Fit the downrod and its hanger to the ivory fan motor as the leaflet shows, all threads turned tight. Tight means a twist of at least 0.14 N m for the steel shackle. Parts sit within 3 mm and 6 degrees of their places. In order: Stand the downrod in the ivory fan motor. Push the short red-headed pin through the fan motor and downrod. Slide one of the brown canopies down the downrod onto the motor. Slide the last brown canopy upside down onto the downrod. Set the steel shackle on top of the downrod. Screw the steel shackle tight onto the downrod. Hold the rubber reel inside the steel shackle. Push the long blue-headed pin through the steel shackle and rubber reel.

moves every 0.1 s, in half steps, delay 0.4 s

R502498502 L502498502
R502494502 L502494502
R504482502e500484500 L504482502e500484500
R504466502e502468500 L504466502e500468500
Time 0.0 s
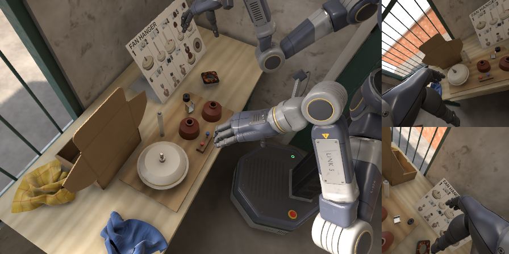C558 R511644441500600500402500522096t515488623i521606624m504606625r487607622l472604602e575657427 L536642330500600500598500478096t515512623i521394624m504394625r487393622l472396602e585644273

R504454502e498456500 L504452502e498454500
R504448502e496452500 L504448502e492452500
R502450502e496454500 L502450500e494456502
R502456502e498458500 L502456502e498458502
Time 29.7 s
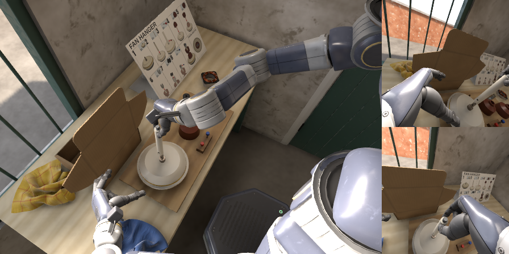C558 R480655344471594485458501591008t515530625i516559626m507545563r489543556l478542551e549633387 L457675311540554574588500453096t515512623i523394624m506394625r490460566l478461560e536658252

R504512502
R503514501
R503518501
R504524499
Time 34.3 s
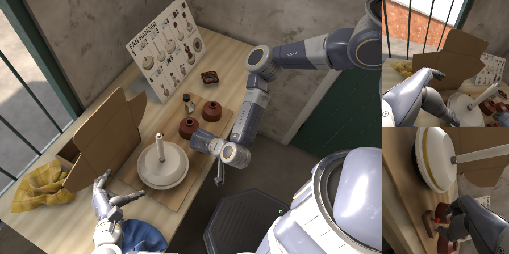C558 R516711366515578561403500523013t515526625i515566626m506543574r490540566l479539560e561639396 L457675311540554574588500453096t515512623i523394624m506394625r490460566l478461560e536658252

R503500501t500501499i500498499
Rt501506498i501493497m500500498r500500499l500501499
Rt502511496i502489495m500500497r500500497l501500497
Rt502512496i502488495m500500497l501500497
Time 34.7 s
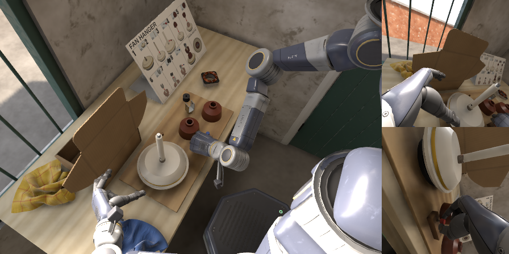C558 R516715366514578561403500523004t515532624i516558626m506543574r490540566l479539560e561640395 L457675311540554574588500453096t515512623i523394624m506394625r490460566l478461560e536658252

Rt501512496m500500497r500500497l501500497
Rm500500497r500500497l501500497
Rm500500497
Rm500500497r500500497l500500498
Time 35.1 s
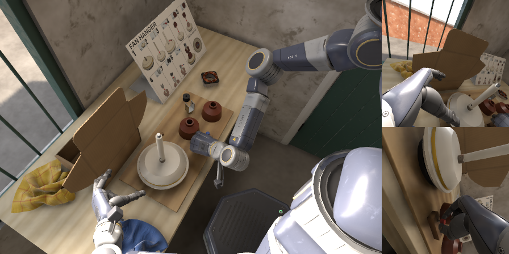C558 R516715366514578561403500523003t515533624i517557625m506544572r490540564l479539558e562641395 L457675311540554574588500453096t515512623i523394624m506394625r490460566l478461560e536658252

R503496501
R503476501m500500497r500501497l500501498e491488508
R501454502
R495444503488504501500t502511497i502488496m500500497
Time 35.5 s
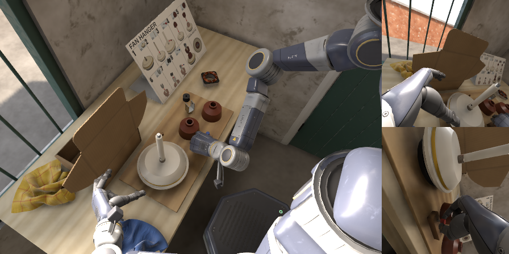C558 R516715366514578561403500523002t515533624i516557625m506544569r490540561l480539554e562641395 L457675311540554574588500453096t515512623i523394624m506394625r490460566l478461560e536658252

R489446505475510503500r500501499l500501499
R482462510463514506500
R478480513454516508500m500501498r499501499e540490550
R478488513451518507500
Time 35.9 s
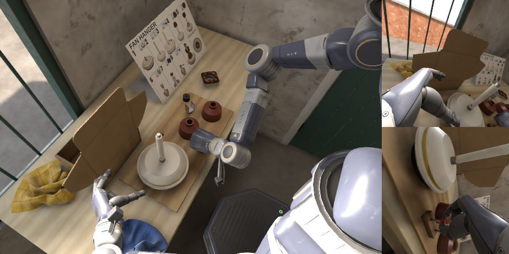C558 R516708366514579560403500523002t515533624i516557625m507544565r490541558l479540552e560638397 L457675311540554574588500453096t515512623i523394624m506394625r490460566l478461560e536658252

R476488512450518505500r499501499l500501499
R476488512450518505500
R478488510451518507500e554504526
R479490512451518507500e554504521
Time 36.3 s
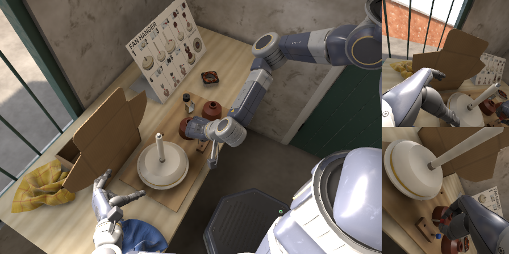C558 R511702367516593532406505533003t515533624i516556625m507545563r490542557l479541552e567635407 L457675311540554574588500453096t515512623i523394624m506394625r490460566l478461560e536658252

R479492512451518507500e554508514
R479492512451518507500e549512507
R478492510451518507500e544512504
R478494510451518507500e539514500
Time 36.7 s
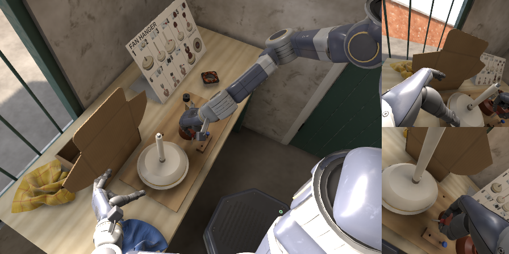C558 R506700368513599493411515542003t515533624i516556625m507545562r490542556l478542551e579636414 L457675311540555574588500453096t515512623i523394624m506394625r490460566l478461560e536658252

R477494509451518507500e533514494
R474494498451518507500e521518485
R470498484451518507500e510520479
R468502471457516505500
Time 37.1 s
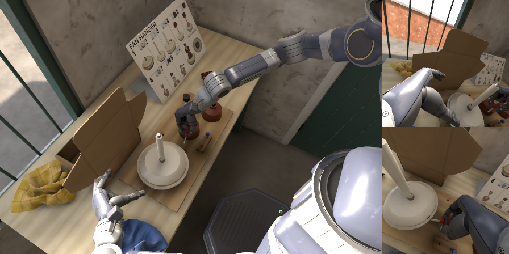C558 R500698369505590456416528546003t515533624i516556625m507545562r490542556l478542551e589638416 L457675311540554574588500453096t515512623i523394624m506394625r490460566l478461560e536658252

R467502462465514505500
R471500459478508503500
R480500465490504502500
R490500478
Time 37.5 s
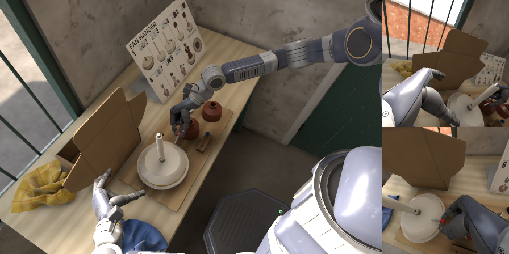C558 R493696366493568427420541545003t515533624i516556625m507545562r490542556l478542551e594642413 L457675311540555574588500453096t515512623i523394624m506394625r490460566l478461560e536658252

hold
hold
hold
R501500497497502502500
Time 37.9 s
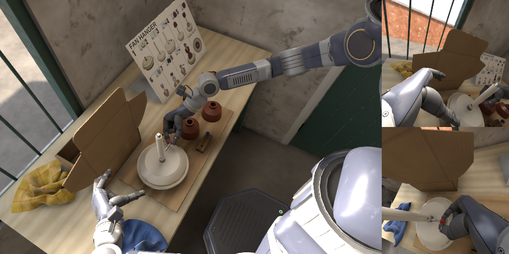C558 R487696358488556418422545543003t515533624i516556625m507545562r490542556l478542551e591646408 L457675311540555574588500453096t515512623i523394624m506394625r490460566l478461560e536658252

R497500492495502503500
R498498490
R498498490
R498500490
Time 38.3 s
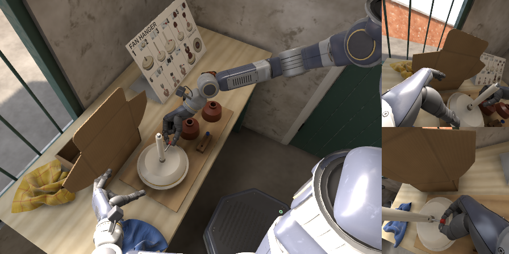C558 R486696358487556418422545543003t515533624i516556625m507545562r490542556l478542551e590646407 L457675311540555574588500453096t515512623i523394624m506394625r490460566l478461560e536658252

R496500488
R494498485e487496502
R493498483e484496501
R492500481e483498497
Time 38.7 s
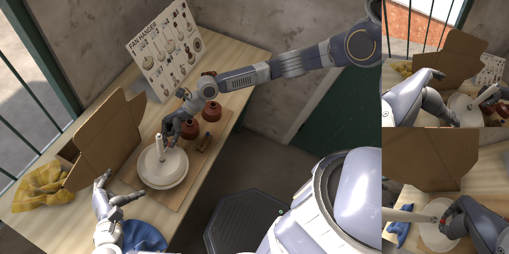C558 R485696356486554417422545543003t515533624i516556625m507545562r490542556l478542551e590647406 L457675311540555574588500453096t515512623i523394624m506394625r490460566l478461560e536658252

R492498481e484498494
R493498483e485498496
R494498487
R497498492
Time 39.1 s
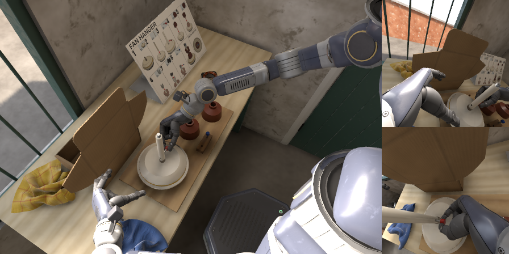C558 R484697352486554417422545543003t515533624i516556625m507545562r490542556l478542551e587647406 L457675311540555574588500453096t515512623i523394624m506394625r490460566l478461560e536658252

hold
hold
Rt502509497i501492497r500501500
Rt500503499i500497499r500501500
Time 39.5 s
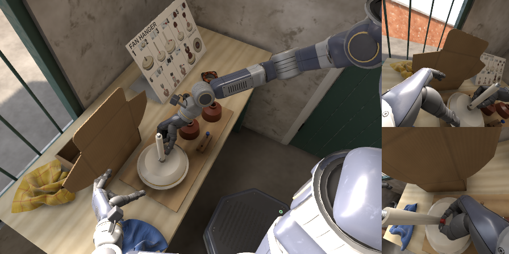C558 R482696349486554417422545543003t515533624i516556625m507545562r490542556l478542551e584646405 L457675311540555574588500453096t515512623i523394624m506394625r490460566l478461560e536658252

R503498501t500499500i500501500r500499500
Rt500498500i500502500r500499500
Rt500497500i500503500
Rt500496500i499504500
Rt500488500i499514500m500499505r500500503l500498504
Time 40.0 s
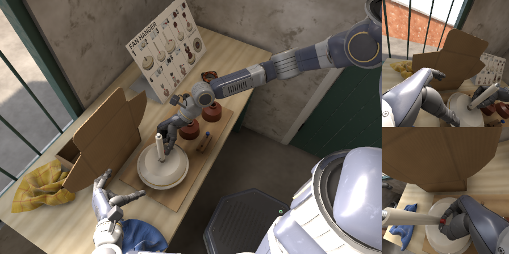C558 R482696349486554417422545543004t515532624i516557625m507545562r490543556l478542551e584646405 L457675311540555574588500453096t515512623i523394624m506394625r490460566l478461560e536658252

R505498504t500481500i499521500m500499504r500499504l500499503
R513494518i500519500m500499508r500499507l501498505
R522488536501500502500t500491500m500500506l501499503
R535484554506500505500m500500506r500499504e544498518
